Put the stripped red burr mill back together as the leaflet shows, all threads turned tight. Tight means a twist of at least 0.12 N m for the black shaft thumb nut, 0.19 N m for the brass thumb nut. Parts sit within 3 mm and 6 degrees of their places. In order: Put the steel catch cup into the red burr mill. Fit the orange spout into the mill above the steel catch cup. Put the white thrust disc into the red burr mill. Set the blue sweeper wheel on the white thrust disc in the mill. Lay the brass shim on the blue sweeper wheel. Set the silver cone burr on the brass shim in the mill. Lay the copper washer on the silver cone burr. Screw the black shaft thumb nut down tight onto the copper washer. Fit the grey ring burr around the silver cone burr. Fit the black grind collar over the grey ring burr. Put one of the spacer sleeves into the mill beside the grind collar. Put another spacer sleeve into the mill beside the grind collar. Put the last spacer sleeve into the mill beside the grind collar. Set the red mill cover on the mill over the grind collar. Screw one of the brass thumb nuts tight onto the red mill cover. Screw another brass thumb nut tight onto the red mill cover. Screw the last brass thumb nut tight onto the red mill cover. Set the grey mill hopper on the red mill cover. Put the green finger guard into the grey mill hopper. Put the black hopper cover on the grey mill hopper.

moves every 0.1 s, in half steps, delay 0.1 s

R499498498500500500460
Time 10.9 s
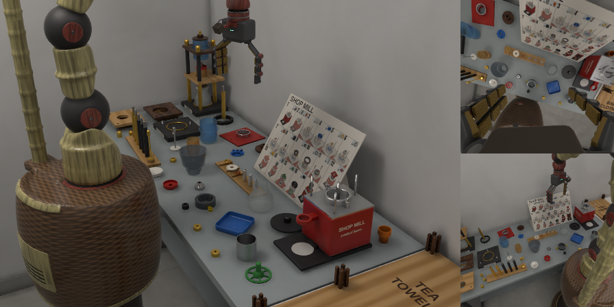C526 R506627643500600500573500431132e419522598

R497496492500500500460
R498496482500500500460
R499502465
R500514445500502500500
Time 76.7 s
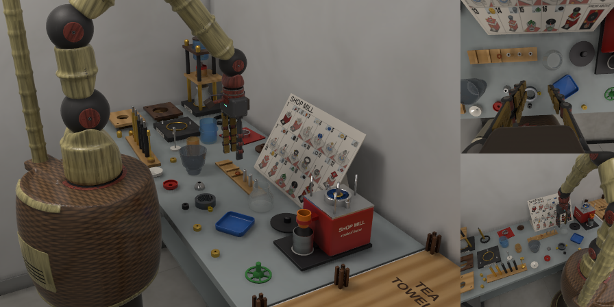C526 R500681633501600499544499410051e436534604

R424544559
R426548558
R429552556
R434558553
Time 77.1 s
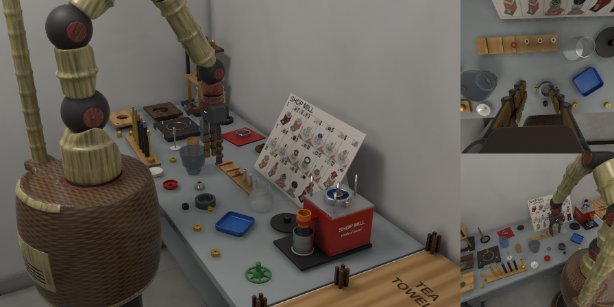C526 R486690644501600499544499410051e435536611

R442562547
R455564537
R469558525
R484542513
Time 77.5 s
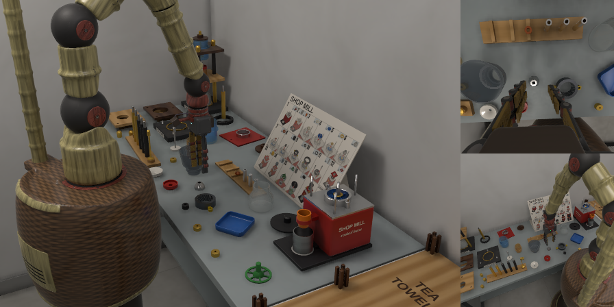C526 R473705655500600499544499410051e437542622

R495526503
R499510498
R501502497
hold
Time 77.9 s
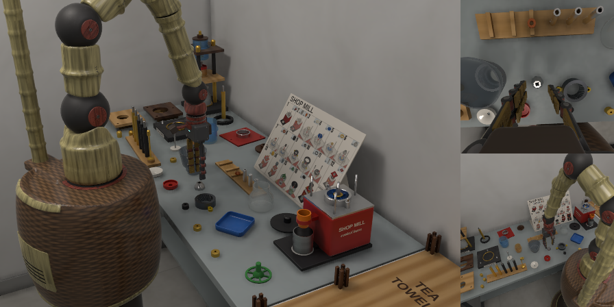C526 R472711657500600500544500410051e440546626

hold
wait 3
R502496496
hold
hold
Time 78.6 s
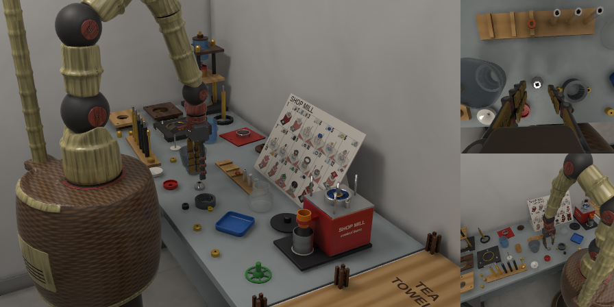C526 R472711657500600500544500410051e440547626

hold
R502516499
R502532499
R501534497
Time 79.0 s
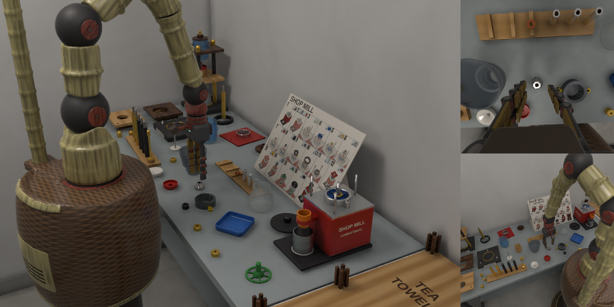C526 R472711656500600500544500410051e441547627

R499528498
R499524498
R498522497
R501516497
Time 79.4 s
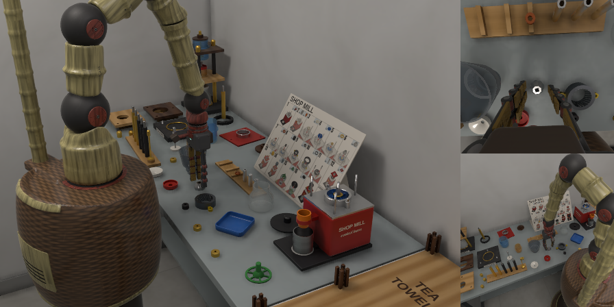C526 R472719657500600500544500410051e445552631

R501510497500500500477
hold
R499500498
hold
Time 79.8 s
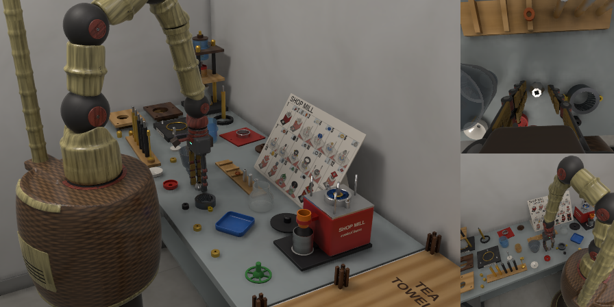C526 R472722657500600500544500410051e446554632

hold
hold
hold
hold
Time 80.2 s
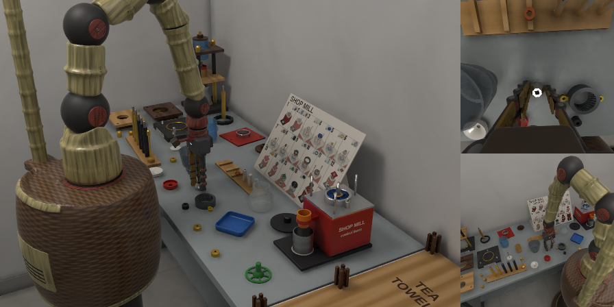C526 R472722657500600500544500410036e446555632

hold
R502480496
R506460491
R518436484
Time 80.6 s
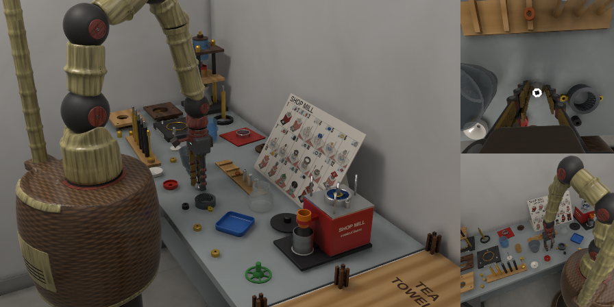C526 R472722657500600500544500410036e446554631

R527420473500502500500
R544414464500504500500
R555418452
R565424446497504499500
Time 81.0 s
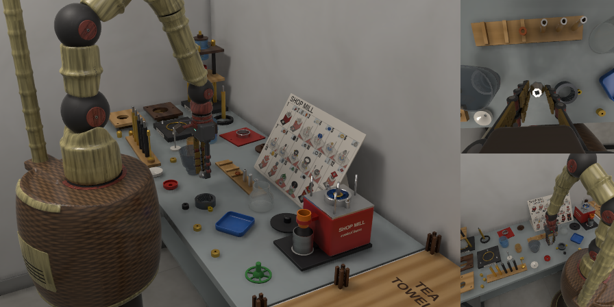C526 R478706652500600501543501410036e441544621

R570430442497506499500
R572436439499506498500
R574440437499504498500
R577444435497504499500
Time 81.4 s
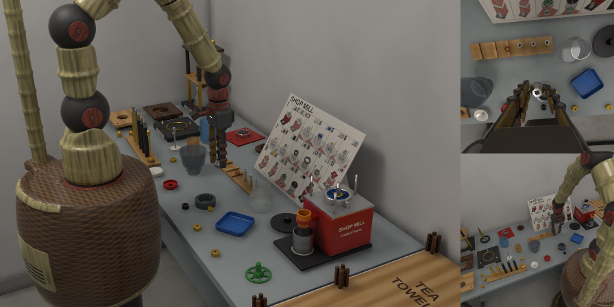C526 R490693642500600501540501409036e439537610

R579448434497506499500
R579452434497506499500
R579454431499506498500
R579458431499506498500
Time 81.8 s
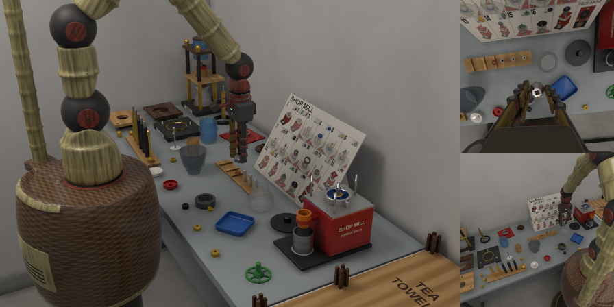C526 R506682628500600501537501407036e441535603

R581460430
R581462430497504499500
R582464432497506499500
R582468432499506498500
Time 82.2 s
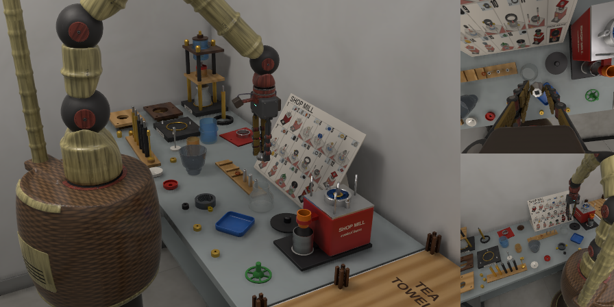C526 R526673612500600501533501406036e447536598

R582468432499504498500
R579472431499506498500
R581474430499506498500
R580480429499504498500
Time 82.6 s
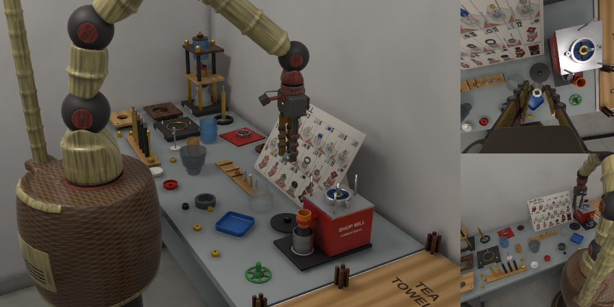C526 R543667598500600501529501404036e457539593

R581484430499504498500
R579494431499504498500
R576504436499504498500
R563516447
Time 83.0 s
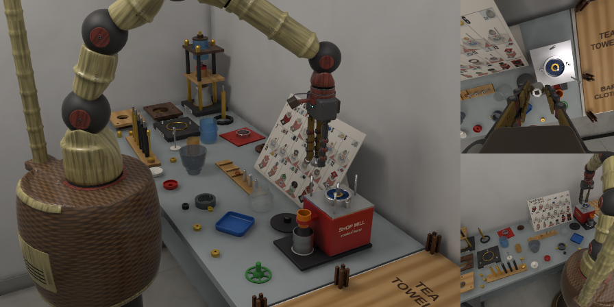C526 R559665585499600501526501404036e469546587

R546524458498502497500
R527522475
R511516488
R501506497
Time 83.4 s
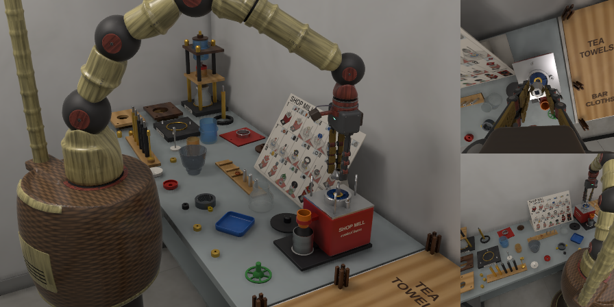C526 R572669574500600500525500403036e478554583

hold
hold
hold
hold
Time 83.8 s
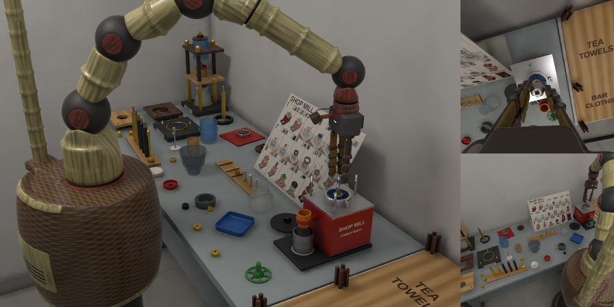C526 R573671573501600500525500403036e479555582

hold
R496494501
R494494502
hold
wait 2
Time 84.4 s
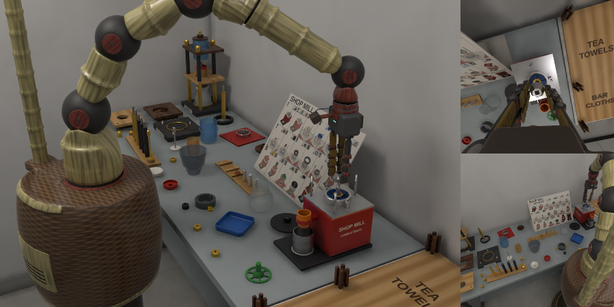C526 R573671573501600500525500403036e478554582

hold
hold
R496496501
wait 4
R496498501
R496502501
R496504501
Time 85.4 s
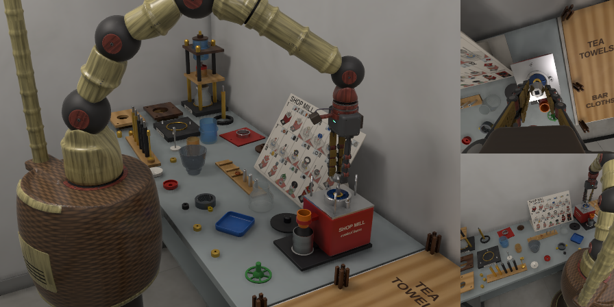C526 R572671573501600500525500403036e478554582

R497506499
R497506499
R497508499
R496506501
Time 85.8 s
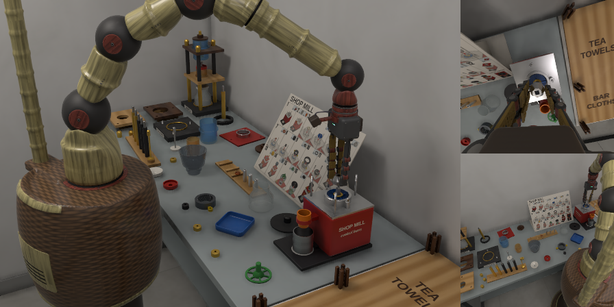C526 R572673573500600500525500403036e479555582

R496506501
R497506499
R497508499
R497508499
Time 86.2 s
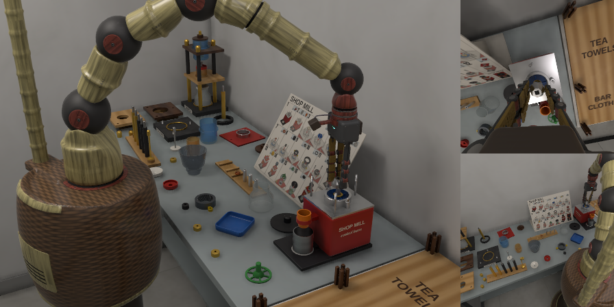C526 R572675573501600500525500403036e480556582

R496508501
R496506501
R496506501
R496508501
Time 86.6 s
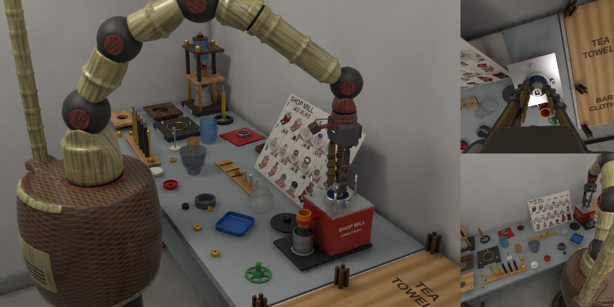C526 R572678573501600500525500403036e480557582

R496508501
R496508501
R496506501
R496508501
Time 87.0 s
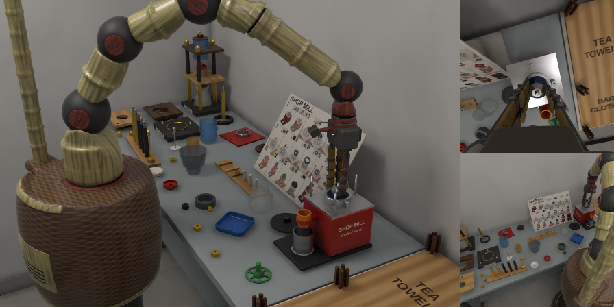C526 R572681573501600500525500403036e481558582

R496504501
Re515506497
hold
hold
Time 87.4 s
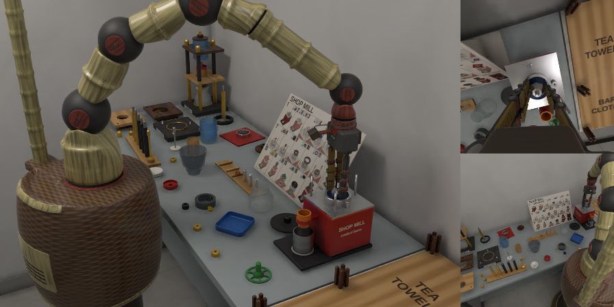C526 R572682573501600500525500403036e482559582

R496498501501500502510
R496498501500500500507
R496498501500500500500
hold
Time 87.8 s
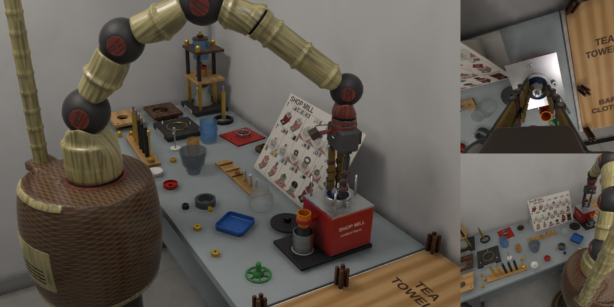C526 R572682573500600500525500403037e482558582

hold
R499496498
hold
hold
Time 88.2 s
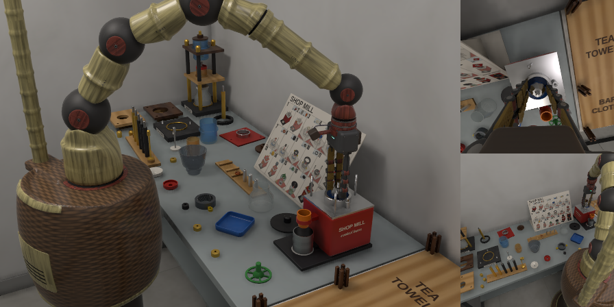C526 R572682573500600500525500403043e482559582

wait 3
R497482499
R496466501
R495448503
R489440509500500500485
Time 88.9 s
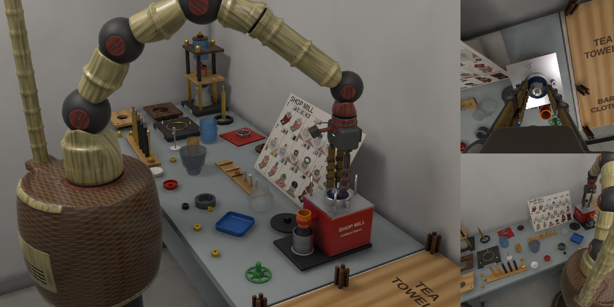C526 R572681573500600500525500403043e481557582

R482444524
R468458542
R454474566500498500500
R444484582
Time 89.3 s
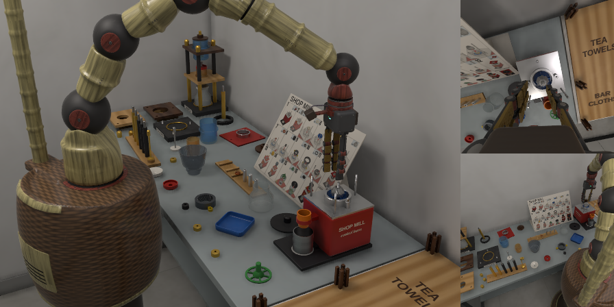C526 R569669578500600500525500403040e475551585

R436494589501496502500
R436502592501496502500
R436508592501496502500
R436510592500496500500
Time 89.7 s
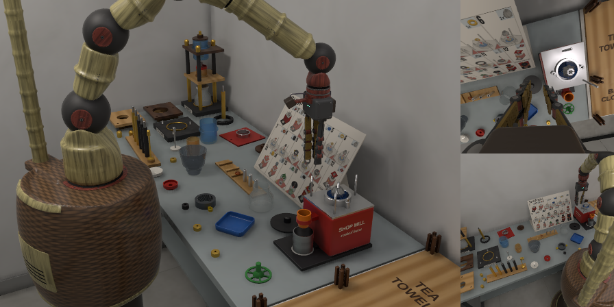C526 R557668597500600500527499404028e467545593

R435514590
R435516590503496501500
R435518590503496501500
R435522590501496502500
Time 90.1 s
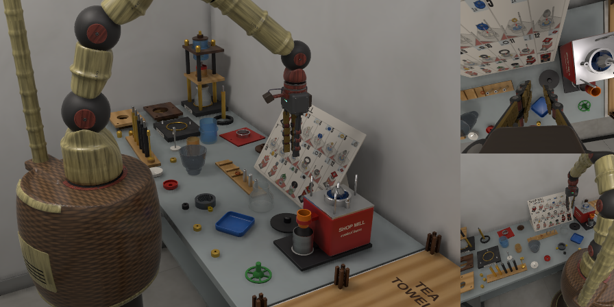C526 R544672616501600499530499405028e459541601

R438524591501496502500
R439528590503496501500
R438530588503496501500
R437534586
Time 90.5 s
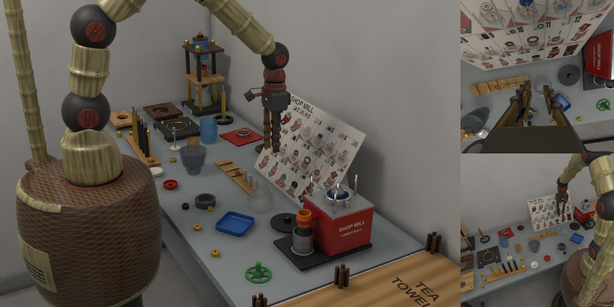C526 R531678636500600499533499405028e455541609

R437538586501496502500
R440542584
R444548582502496499500
R446556578502496499500
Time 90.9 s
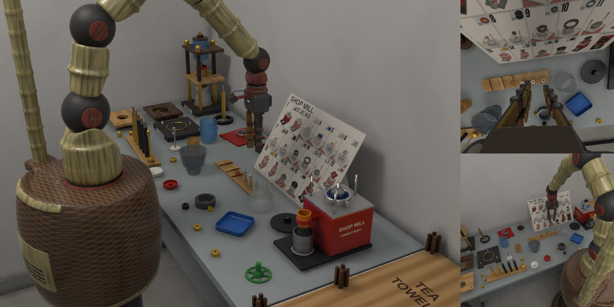C526 R518686654500600499535499406028e453543618

R449564572503496501500
R457570562
R467570545503498501500
R478564531
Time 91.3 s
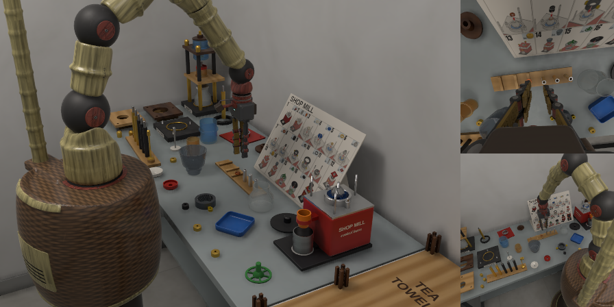C526 R509698668500600499537499407028e454550630

R487548516
R494530506
R500510500
R501500497
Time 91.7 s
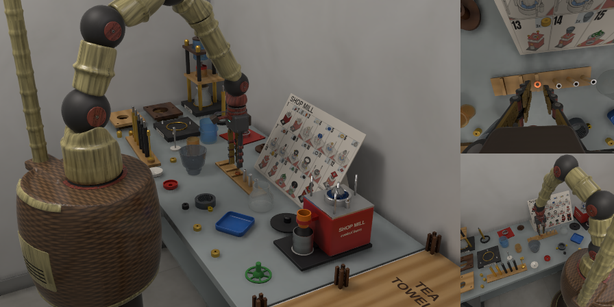C526 R505711675500600500538500407028e457557636

hold
hold
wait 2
R501498497
R502498496
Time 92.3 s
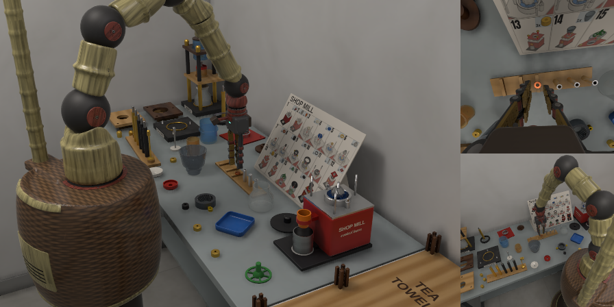C526 R505712675500600500538500407028e457557636

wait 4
R499498498
hold
hold
hold
R499512498500498500500
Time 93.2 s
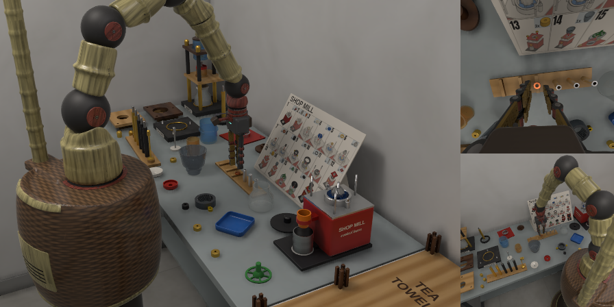C526 R505712675500600500538500407028e458557636

R498528497
R498532497
R501522497
R501512497
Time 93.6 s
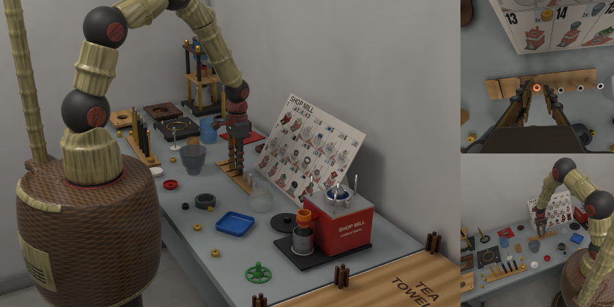C526 R505717674500600500538500408028e460560637

R499506498500500500482
R499502498
R499500498
hold
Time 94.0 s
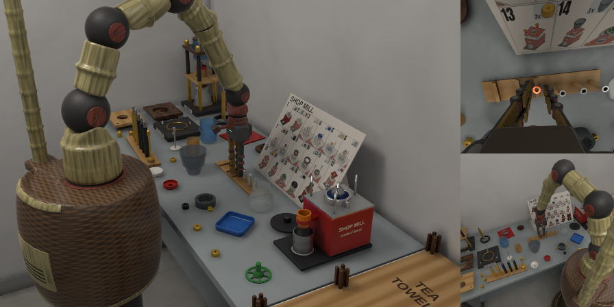C526 R505719674500600500538500408028e461562638

hold
hold
hold
hold
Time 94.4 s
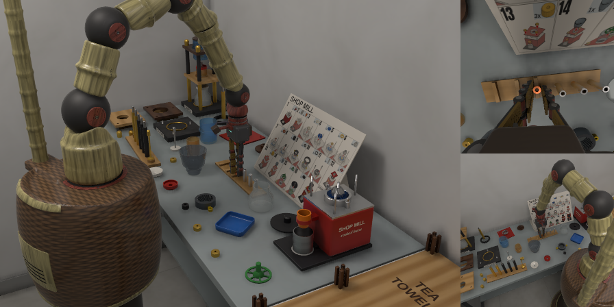C526 R505719674500600500538500408018e461562638

hold
R499480498
R501462497
R505434490
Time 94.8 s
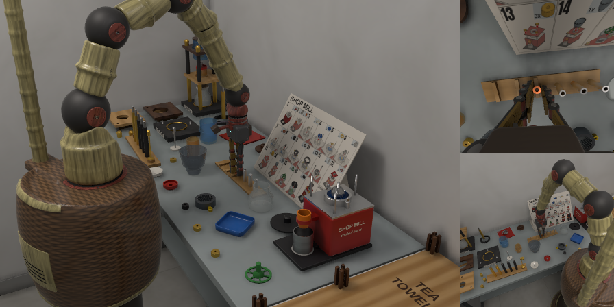C526 R505719674500600500538500408018e460561638

R512418478
R524408463
R533412448
R543422434498498501500
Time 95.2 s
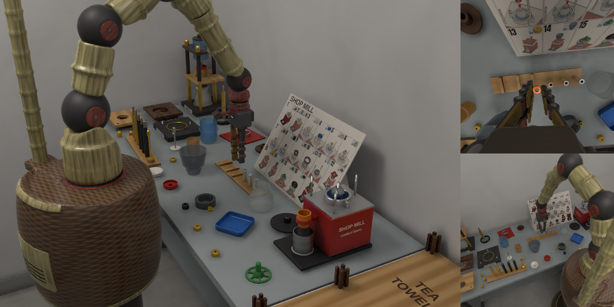C526 R508703670500600501538500408018e455552630

R551430424
R555440419
R556446413499498498500
R557452412
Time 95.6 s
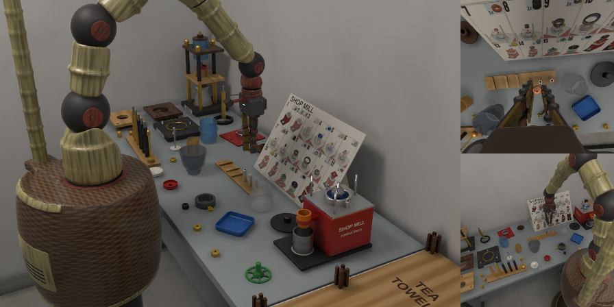C526 R516690658500600501539501408018e453544619

R556456411497498499500
R558462410497498499500
R560464409
R559468407498498501500
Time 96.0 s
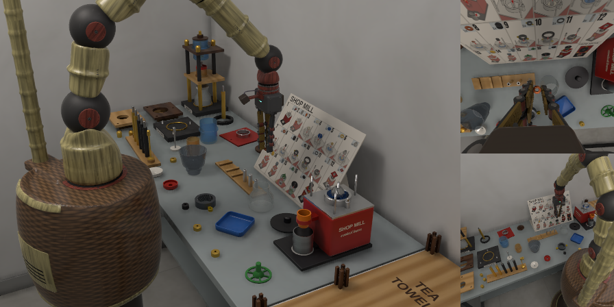C526 R528680639500600501541500409018e455541609

R560470409
R560472409499498498500
R560474409499498498500
R559476407
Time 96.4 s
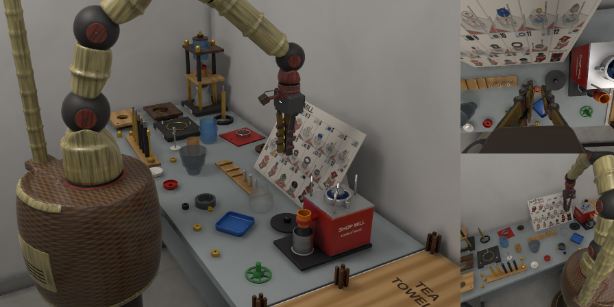C526 R543673617500600501542501409018e460542601

R560478406497498499500
R559484407
R560488409499498498500
R558492410499498498500
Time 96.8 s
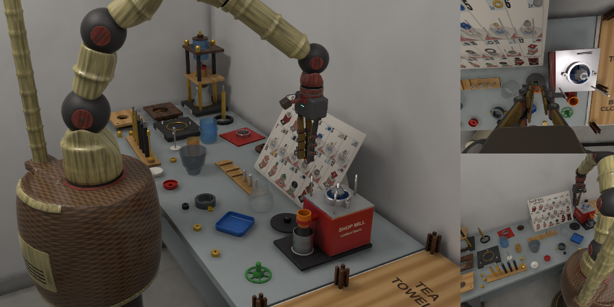C526 R556669598499600500543501410018e467545593

R556496411499498498500
R550504422
R538512437
R523514459
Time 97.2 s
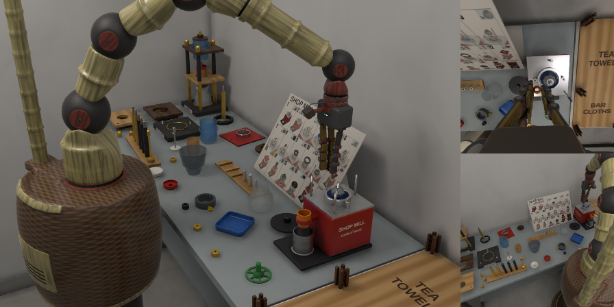C526 R568669579499600501544501410018e476551585

R512510478
R502504492
hold
hold
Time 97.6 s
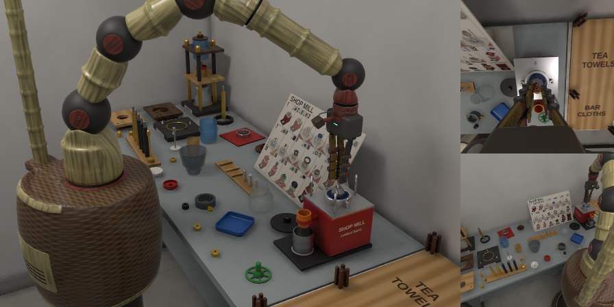C526 R572672573500600500544500410018e479555582

hold
hold
R497496502
R495496503
hold
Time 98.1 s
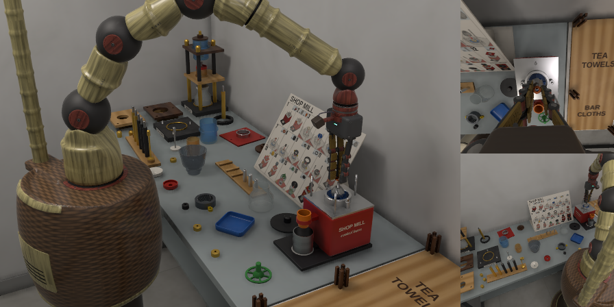C526 R572672573500600500544500410018e479555582

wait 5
R497496499
R499498498
R499502498
R497506499
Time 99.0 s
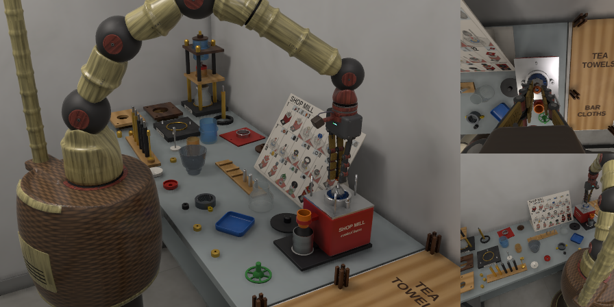C526 R572672573500600500544500410018e479555582

R497508499
R497506499
R497506499
R497506499
